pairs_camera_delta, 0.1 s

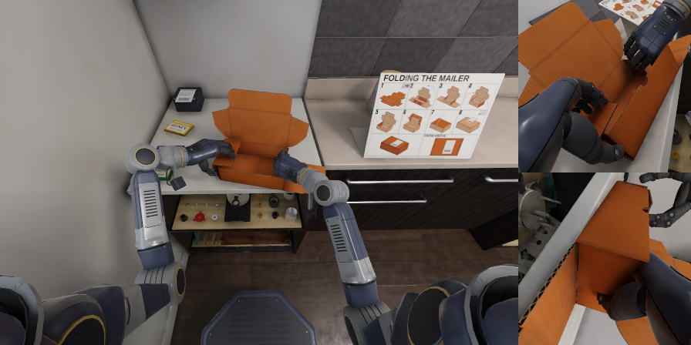R 93 -38 691, 10 -43 90, -99 -14 5, 0, tips 15 47 121, 24 58 126, 2 56 127, -11 41 118, -28 50 109. L -120 -26 636, 35 36 86, -71 70 0, 66, tips 15 -7 125, 21 -87 126, 4 -89 125, -13 -87 122, -28 -90 109. Base. Camera 554, 0 -63 -77

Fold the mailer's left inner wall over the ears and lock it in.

R: position x=+0 y=+0 z=+2 thumb thumb_x=+5 thumb_y=+27 thumb_z=-15 index index_x=-5 index_y=-25 index_z=-12 middle middle_x=+2 middle_y=-14 middle_z=-8 ring ring_x=-2 ring_y=+7 ring_z=+3 little little_x=+0 little_y=+1 little_z=+0 | L: position x=+0 y=+0 z=+2 rotation rx=-0.2 ry=-0.2 rz=-0.1 grip=-1 thumb thumb_x=+0 thumb_y=+0 thumb_z=+0 index index_x=+0 index_y=+0 index_z=+0 middle middle_x=+0 middle_y=+1 middle_z=+0 ring ring_x=+0 ring_y=+0 ring_z=+0 little little_x=+0 little_y=+0 little_z=+0
